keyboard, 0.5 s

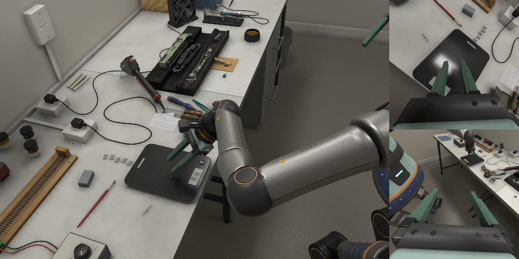R 483 532 863, -70 52 -49, -57 1 82, 80. L -110 733 650, -66 75 -2, -34 -28 90, 29. Camera 796, -5 68 73, 100 7 0

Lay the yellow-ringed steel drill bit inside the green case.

L> a49 f6 s79 k16 q16 j1
